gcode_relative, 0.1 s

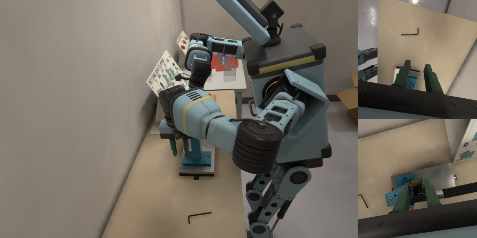R 383 2 266, 35 0 -94, 1 -100 0, 28. L 366 342 291, 0 0 -100, 100 0 0, 30. Base. Camera 208 1034 851, 18 -84 -52, -98 -15 -11

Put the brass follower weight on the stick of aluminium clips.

T1 G91 G1 X-0.1 Y0.0 Z9.0
